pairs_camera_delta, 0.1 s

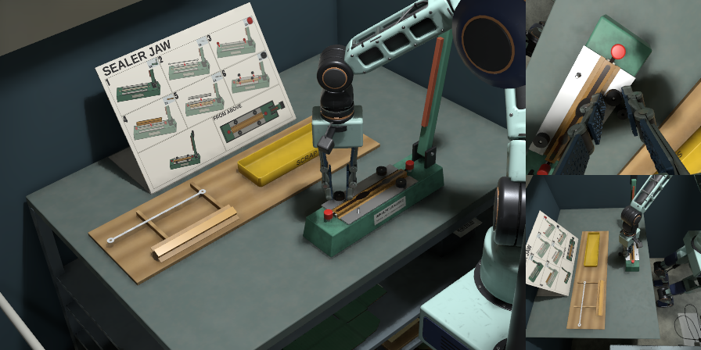R 154 27 1676, 8 78 62, -99 2 10, 28. Base. Camera 1151, -8 -79 -61

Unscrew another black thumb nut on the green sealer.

position x=+0 y=+0 z=+0 rotation rx=+2.2 ry=+23.6 rz=+18.5 grip=+3 | base forward=+0 left=+0 turn_left=+0.0
